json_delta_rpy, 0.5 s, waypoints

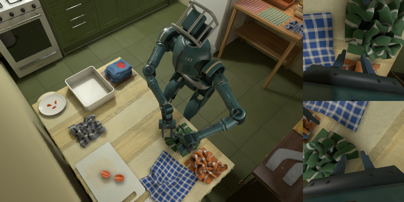R 444 264 810, 23 35 -91, 78 -62 -3, 44. L 428 419 822, -6 -8 -99, -100 2 6, 44. Base. Camera 952 732 2180, -36 -45 -82, -79 61 1

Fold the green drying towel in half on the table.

{"right": {"position": {"x": -1.0, "y": -0.5, "z": -33.3}, "rotation": {"roll": 0.0, "pitch": 0.0, "yaw": -0.1}}, "left": {"position": {"x": 0.2, "y": 2.9, "z": -47.6}}}
